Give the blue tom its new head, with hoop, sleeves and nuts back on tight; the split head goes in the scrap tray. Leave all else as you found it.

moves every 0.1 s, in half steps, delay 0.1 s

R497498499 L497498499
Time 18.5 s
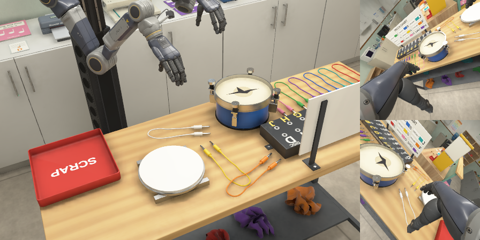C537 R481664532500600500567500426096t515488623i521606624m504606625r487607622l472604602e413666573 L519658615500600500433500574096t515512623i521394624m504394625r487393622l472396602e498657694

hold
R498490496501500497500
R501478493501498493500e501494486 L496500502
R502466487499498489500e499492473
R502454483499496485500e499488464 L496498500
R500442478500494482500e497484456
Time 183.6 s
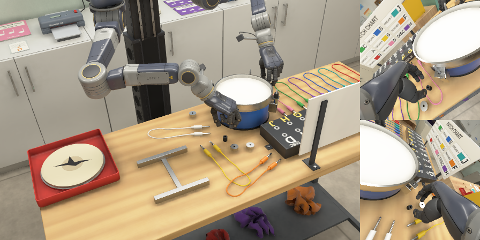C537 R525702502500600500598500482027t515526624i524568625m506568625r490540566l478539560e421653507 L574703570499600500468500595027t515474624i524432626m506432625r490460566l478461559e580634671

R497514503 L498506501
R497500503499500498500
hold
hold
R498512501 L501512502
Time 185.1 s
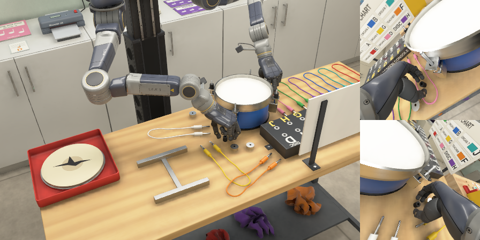C537 R525712502500600500598500482019t515530624i524563626m506564625r490540566l478539560e421658508 L575712571500600500467500594018t515470625i524437626m506436625r490460566l478461559e579640671

R498502501t501505499i500497499m500498499r500500499l501500499 L498502501t500498500i499504500m500501500
R498502501t500501500i500496500m500497500r500499500l501500500 Li500501500m501500500
R498502501t500502501i500496500m500496501 L497500500t501496499i500504499m500504499r500500499
Rt500502501m500496501 L497500500t500498500i500503500m500503500r500500501
R498502501t500501500m501500500 L498502501t500496500m500504500
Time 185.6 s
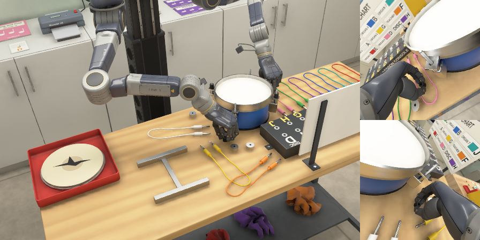C537 R525712502500600500598500482010t515534625i524558626m506559626r490540566l479539560e421658509 L575712571499600500467500594010t515466624i524442625m506439625r490460566l478461559e579641671

R498500501t501505498i499497499m500499499r500501499l500500499 L498498501500502500500t500501500i500499500m500501500
R498490501500502500500t501509496i499495498m500497497r500500497l500500497 L498480501500514500500t500497499i500501499r500500499
R498478501t501510496m500496497e500484494 L497460503500530500500t501492497i499504498m500502498r500500497l501499498
R496472501500504500500t501510497i499494498m500495498r500500497l501500497 L496454501500540500500t501489496i499505498m500503498
R496472501500508500500r500500497 L497454500500542500500t501491497m500504498r500500497l501499497e509404477
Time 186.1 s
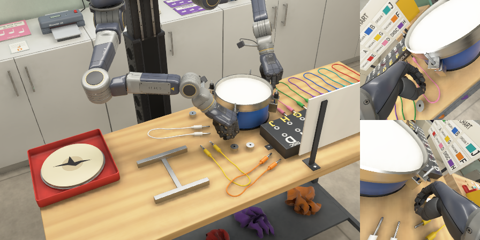C537 R525709502500600500598500480007t515535623i524557625m506559624r490540563l479539557e421656508 L575706571499600501486499599007t515464623i524442625m506440624r490460564l479460558e582625668

R498472501500508500500r500500497l501501498 L499454498500546500500t500495499i499503499m500503499r500500497e499456496
R500468503500508500500r500500497l500500498 L496450498498552501500r500500497l500500498e493522514
R501464504500510500500 L493448501498554501500r500500497l500500498e495552515
R501458504500512500500r500501497l500500498e505492496 L491442502498564501500t501493498i500504499r500500497l500500498e504546499
R502446506500516500500e511474491 L489426502498582501500t501492498l500499498e519528470
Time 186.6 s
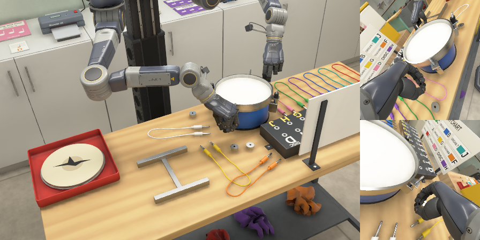C537 R525700503500600500596500471007t515535624i524557625m506558625r490540559l479540553e422652506 L574692571500600500534500594008t515464624i524442625m507440624r490460560l479460554e581626670

R504436507500520500500e515460487 L483414499500596500500t501491497i499505498m499504498r500499497l500499498e533508443
R508432509500520500500r500501499l500501499e522460489 L478410495500600500500l500499498e540492421
R510434512500520500500e526464491 L472414495500600500500m500505498e540480408
R513436518500520500500 L466422497500596500500i499505499r499499499e533470403
R517442523500518500500r499501499l500501499 L459438498501590502500e526472404
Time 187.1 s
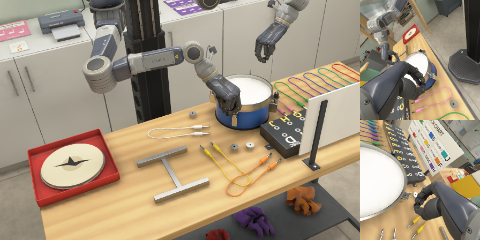C537 R528683505500600500588500453007t515535624i524557625m506558625r490541557l478541552e428642504 L569669570500600499595501531007t515464623i524443625m506441624r490459557l478458552e590624651

R519452526500516500500 L452464496502578499500e518476413
R519470526500516500500 L454500495502574499500r500499499l500500499e513490420
R518486524500512500500m499496499r500502499 L462540499502578499500e509512413
R516500518500508500500 L473558497500576500500e506526421
R509512511500506500500 L483556499500564500500e501514433
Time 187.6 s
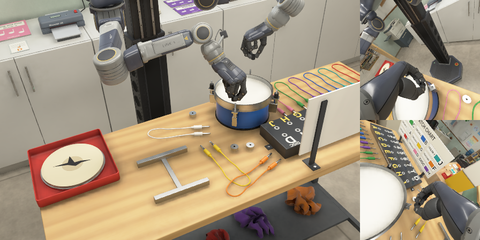C537 R534676512500600500582500442007t515536624i524557625m506558625r490543556l478542551e437637504 L558672569499600500591500458007t515464624i524443625m507441624r490458556l478458551e593624629

R502514506499506498500 L493540501500544500500e498490457
L497518503500522500500
R497500503500500500500
R497498503
hold
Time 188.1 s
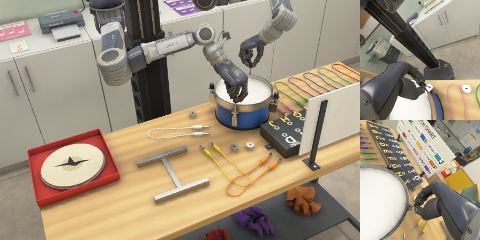C537 R535678512500600500580500440007t515536624i524557625m506558625r490543556l478542551e438638504 L558678569499600500580501440007t515464624i524443625m507441624r490458556l478458551e593622623

R498502501 L497502500
R497508503 L496506501
R497512503 L496510501
R497512503 L496512501
R497518503 L497518500
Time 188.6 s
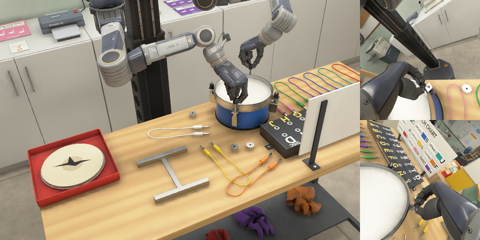C537 R535680513500600500580500440007t515536624i524557625m506558625r490543556l478542551e438639504 L558680569499600500580501440007t515464624i524443625m507441624r490458556l478458551e593624623

R497528500 L498528501
R497532500 L498534501e500516494
R498532501 L497532503e500510497
R498524501 L496522501t502491497m499504499r500499500
R497512503
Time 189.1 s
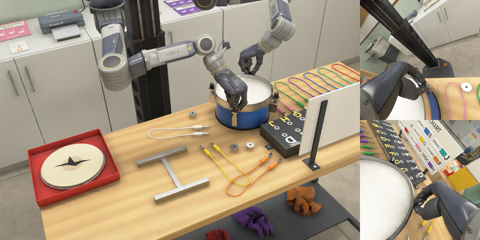C537 R535688513500600500580500440007t515536624i524557625m506558625r490543556l478542551e438644505 L558688569499600500580501440007t515464623i524443625m506441624r490457556l478458551e593627623

L498500501
L498500501t502493498m500503499
Lt501495499i499504499
Rt500505498i500497499m500498499 L497500500500498500500t501497499i500502499m500501499
R497500500500496500500t500501500i500499500m500499500 L498500501500496500500t500499500i500501500m499500500
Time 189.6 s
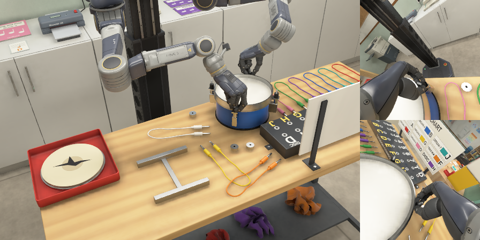C537 R535688513500600500580500440007t515535624i524557625m505558625r490543556l478542551e438644505 L558688569499600500581501441007t516465624i524443625m506441624r490457556l478458551e593628623

R497500500500494500500t500499500i500501500m500501500 L498498501499494498500t500501500i500498500m500498500
R498498501500496500500t500498500i500503500m500503500 L497496500t500502500i500497500m500497500
R498488501500496500500t500497500i500504500m500504500 L497486500500496500500t500503500i500496500m500496500
R498470501t500493500i500509500m500508500r500499502l500499501 L498470501t500507500i500491500m500493500r500501502l500501501
R497460500t500489500i500513500m500511500r500498504l500499504e502474496 L500462503500500500500t500511500i500488500m501491501r500503503l500501503
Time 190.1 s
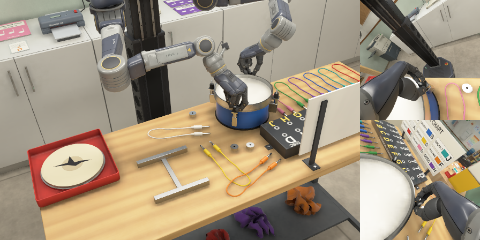C537 R535686512500600500583500444017t515531624i524562625m506563625r490543556l478541551e437643505 L558685569499600500583501444017t515469624i524437625m505436624r490457556l478459551e593626624

R497460500500502500500r500496505l500499503 L501462504m501492501r500501503l501502506
R495478491500504500500m501505500r500499506l501499505 L511478509500508500500t500506500r500501506
R493506474500508500500r500500504 L527510519500516500500l501500502e498480501
R493536456500514500500r500501503l500500503 L543540529500524500500r500501504l500500502e498476504
R492564441500520500500r500500502l500500502 L557564536500532500500r500500502e498482501
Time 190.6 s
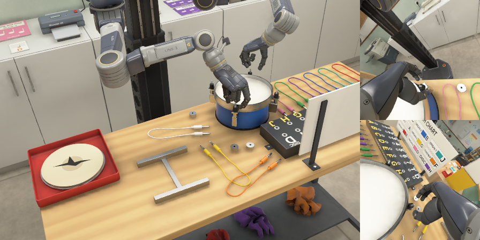C537 R534684507500600500579500439035t515522624i524572625m506572625r490541564l478540557e436641504 L564684573499600500576501435035t515478624i524428625m506428625r490460564l478460557e593621626

R489580435499524498500r500500502 L564576540500536500500r500500502l500500502e500502500
R489584435499524498500 L562580542502536499500r500500502e503524503
R491574444500522500500l501500501 L555574537500534497500l501500501e503532503
R492558457500516500500 L542558530499528498500l501500501e501522502
R493538474499510498500l500499501 L525538520500518500500e500512497
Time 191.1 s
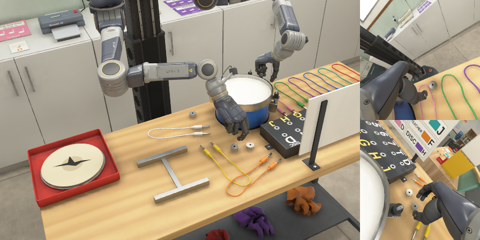C537 R532705491500600500565501424035t515522624i524572625m506572625r490541566l479540559e435650506 L580704582499600500552501415035t515478624i524428625m506428625r490460566l479461559e593626627

R495514488499506498500 L509514508e500506497
R496502498
hold
hold
hold
hold
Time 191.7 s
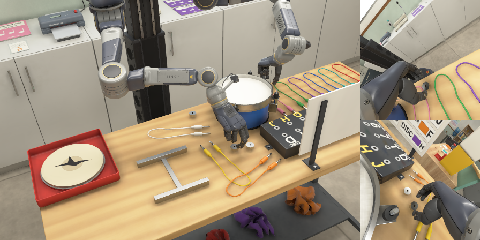C537 R532707489500600500563500422035t515522624i524572625m506572625r490541566l478539560e435651507 L581706583499600501550501413035t515478624i524428625m506428625r490460566l479461559e593626627

R498496501
L496498501
hold
L497498500
hold
R498500501 L498500501
R498514501 L498514501
R497530503 L498528501
